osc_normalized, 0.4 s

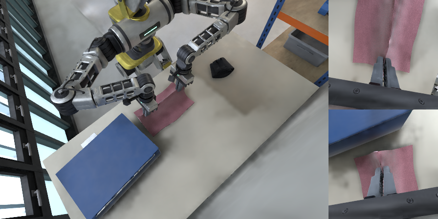R 337 -243 90, 0 -24 -97, -100 2 -1, 4. L 342 -40 90, 0 -24 -97, -100 2 0, 4. Base. Camera 724 -338 883, -39 19 -90, 63 77 -11

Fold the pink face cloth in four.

[0.076, 0.094, 0.342, 0.001, 0.013, -0.007, 1.00, 0.076, 0.099, 0.342, 0.000, 0.019, 0.001, 1.00, 0.000, 0.000, 0.000]
